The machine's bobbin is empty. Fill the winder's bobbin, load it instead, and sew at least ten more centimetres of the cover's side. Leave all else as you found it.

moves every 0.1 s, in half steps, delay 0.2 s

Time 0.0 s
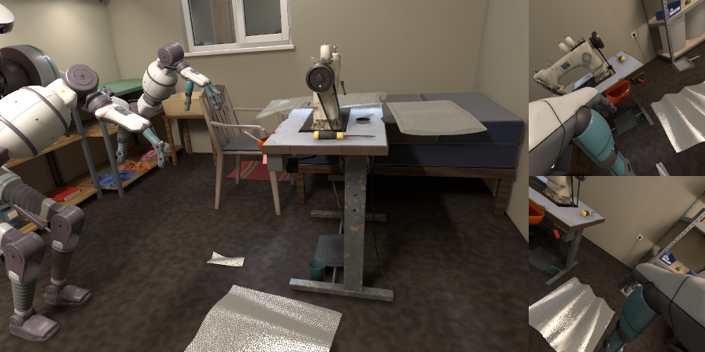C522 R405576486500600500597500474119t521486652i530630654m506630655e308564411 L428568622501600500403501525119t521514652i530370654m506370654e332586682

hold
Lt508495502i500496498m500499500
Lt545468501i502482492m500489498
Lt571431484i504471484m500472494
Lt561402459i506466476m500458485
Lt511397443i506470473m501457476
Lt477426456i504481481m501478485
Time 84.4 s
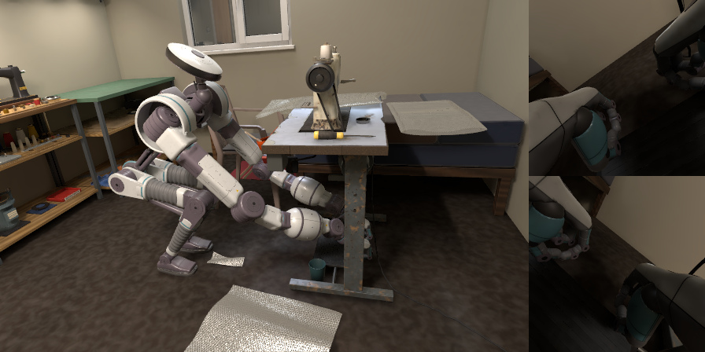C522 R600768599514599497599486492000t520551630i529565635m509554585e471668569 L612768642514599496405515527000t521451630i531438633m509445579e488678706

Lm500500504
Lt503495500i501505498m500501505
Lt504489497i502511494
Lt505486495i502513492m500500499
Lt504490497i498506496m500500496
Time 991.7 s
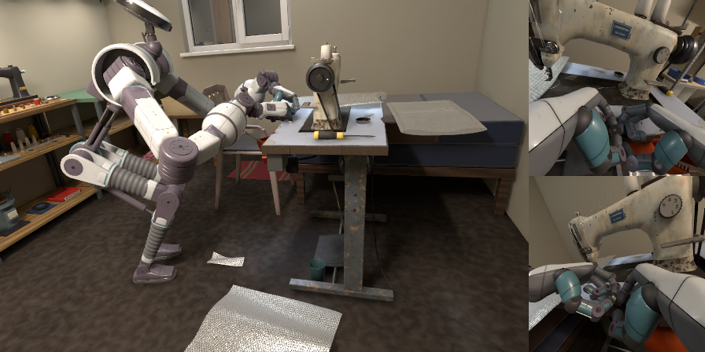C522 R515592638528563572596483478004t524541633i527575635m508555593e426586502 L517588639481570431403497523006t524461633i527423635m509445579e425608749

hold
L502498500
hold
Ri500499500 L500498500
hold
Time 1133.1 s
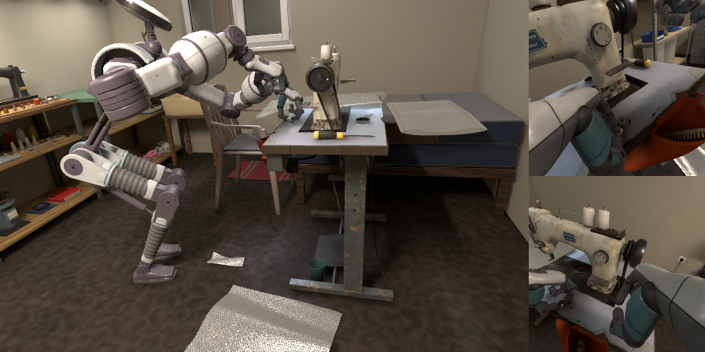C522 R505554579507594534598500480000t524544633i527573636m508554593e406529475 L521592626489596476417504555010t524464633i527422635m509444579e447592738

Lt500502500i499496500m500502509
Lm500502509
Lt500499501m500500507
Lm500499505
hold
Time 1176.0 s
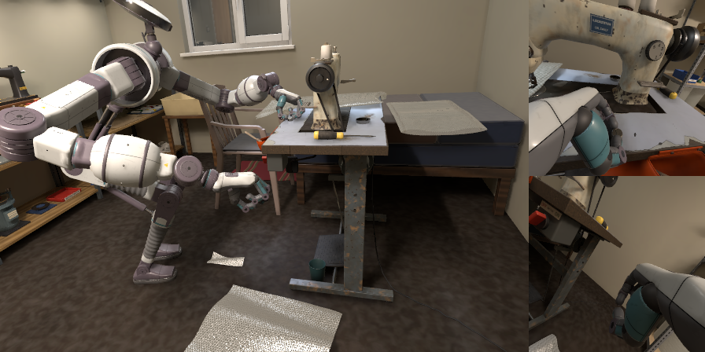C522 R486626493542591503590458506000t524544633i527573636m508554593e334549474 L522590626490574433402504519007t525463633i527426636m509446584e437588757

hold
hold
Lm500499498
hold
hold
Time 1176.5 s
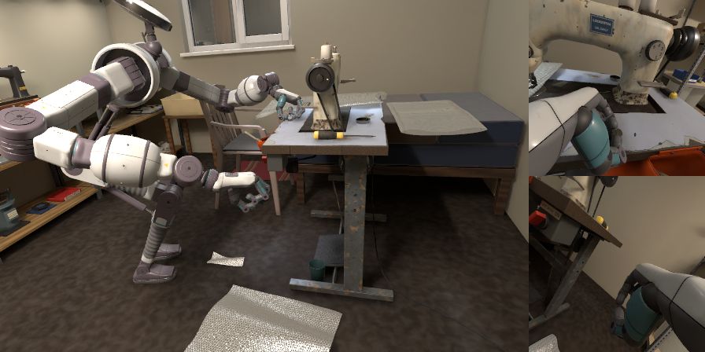C522 R486626493542591503590458506000t524544633i527573636m508554593e334549474 L522590626490574433402504519007t525463633i527426636m509445580e437588757

L500494500m500499499
L500488500
L500478498
L500476500
L500480500
hold
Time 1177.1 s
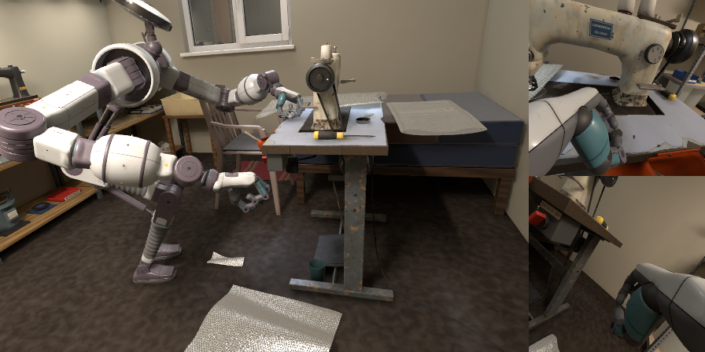C522 R486626493542591503590458506000t524544633i527573636m508554593e334549474 L522587626490574433402504519008t524463633i527426636m509444579e438587757

hold
hold
L499482496497500497500
L496462489491502496500
L497446477481502491500
L498444467472504487500
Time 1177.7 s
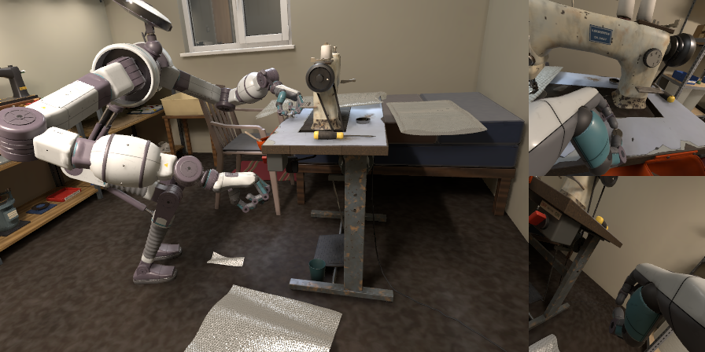C522 R486626493542591503590458506000t524544633i527573636m508554593e334549474 L522584626491573432402505519008t524463633i527426636m509444579e439587757

L492450463467502484500e482536488
L485462470465498483500
L474480479464494485500
L463498491464490489500
L449520506467484492500
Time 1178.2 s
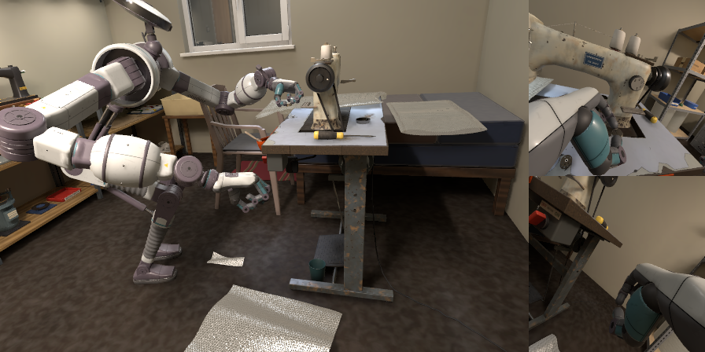C522 R486626493542591503590458506000t524544633i527573636m508554593e334549474 L520571618498555417404521517008t524463633i527426636m509444579e434596754

L439536524470478497500e382608488
L434548544477472503500e365604488
L439550559482470508500e359594487
L447544576486472515500e369570496
L458532591491474522500e390542513
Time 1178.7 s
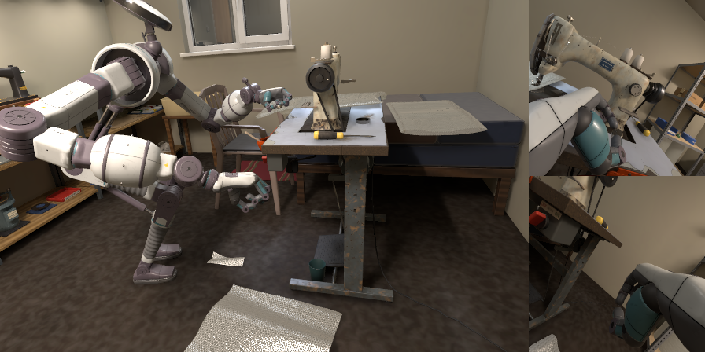C522 R486626493542591503590458506000t524544633i527573636m508554593e334549474 L508576623515534407403525494008t524463633i527426636m509444579e405621751

L468520601493478529500e417508536
L471514602492484533500e437486557
L470516602488488534500e440470572
L465522596486492534500e432464576
L462526579485496527500e431466566
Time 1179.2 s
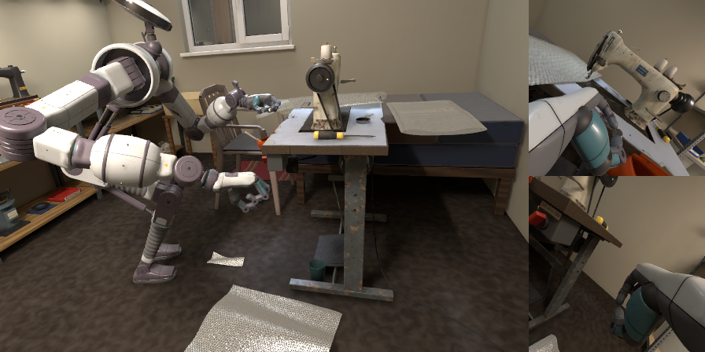C522 R486626493542591503590458506000t524544633i527573636m508554593e334549474 L498583649525530408404499473008t524463633i527426636m509444579e384623761

L468526558487498520500e440472552
L480520530493500513500e462484530
L493506511e487492511
L500500502e498498501
Le500500502
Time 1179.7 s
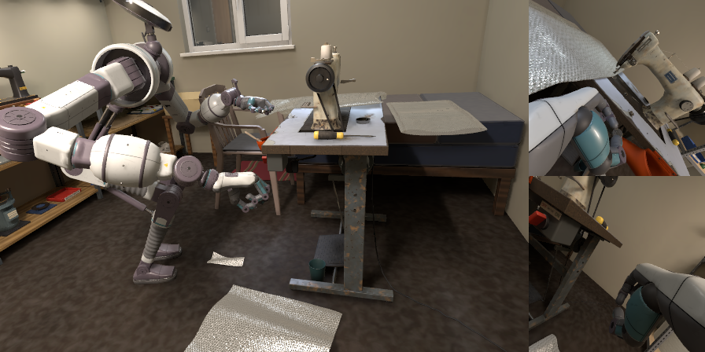C522 R486626493542591503590458506000t524544633i527573636m508554593e334549474 L492587662523525406406482472008t524463633i527426636m509444579e372617771

hold
hold
Le490528471
Le484546447
L499502498e483554434
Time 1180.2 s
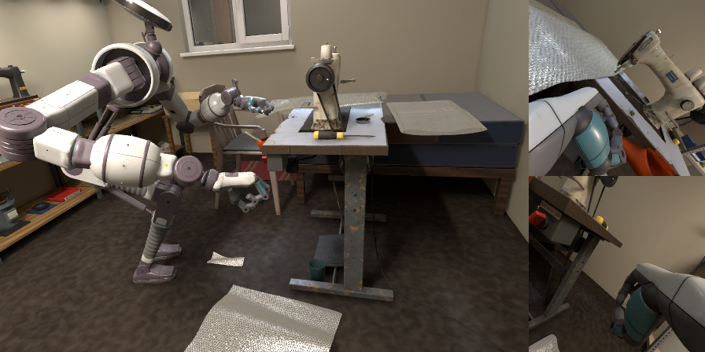C522 R486626493542591503590458506000t524544633i527573636m508554593e334549474 L492587662523525406406482472008t524463633i527426636m509444579e371619770

Le485548435
Le488548431
Le489546427
Le489544425
L500500498e492542422
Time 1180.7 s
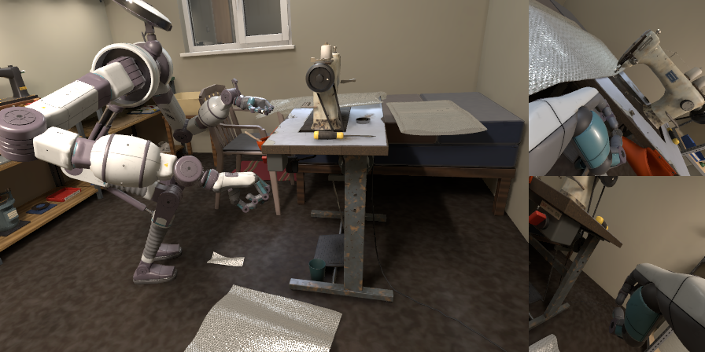C522 R486626493542591503590458506000t524544633i527573636m508554593e334549474 L492587662523525406406482472008t524463633i527426636m509444579e368631753

Le492540420
Le496528441
hold
hold
hold
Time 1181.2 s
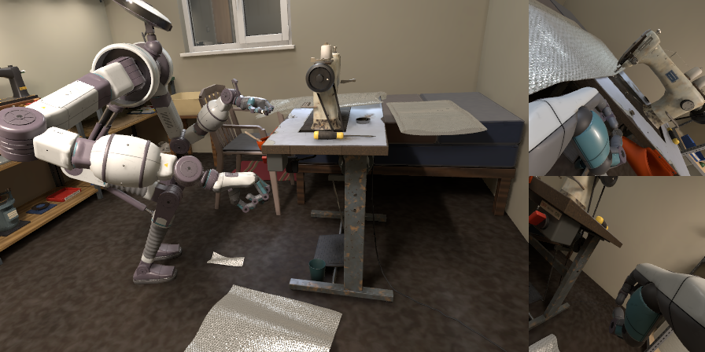C522 R486626493542591503590458506000t524544633i527573636m508554593e334549474 L492587662523525406406482472008t524463633i527426636m509444579e366639737

R500506500 L500506500
R500516500e500516502 L500516500e498516500
R500528500e499530504 L500530500e500530500
R500540500e499542504 L500542498e504544501
R500548500e499548506 L502548499t501495499e501548502
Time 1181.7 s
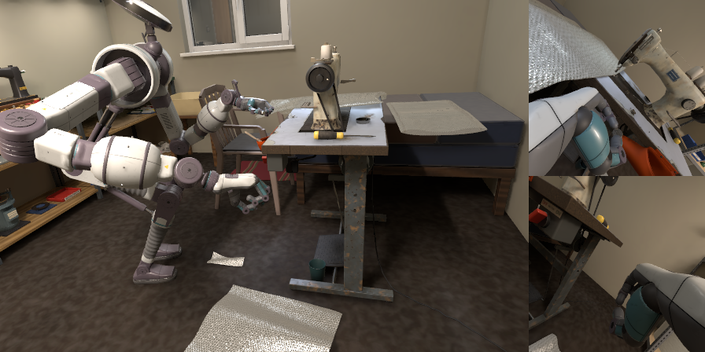C522 R486630493542591503591458506000t524544633i527573636m508554593e334552475 L492591662523526406406482472008t524463633i527426636m509444579e366641737

R500558500500500502500e501554506 L500558500e496550501
R500554500e501550506 L500552500e500550502
R500548500500500500500e501548504 L500548500e501550502
R500542500e499542504 L502540500e508550502
R500542500e501542504 L500542500500500502500e507550504
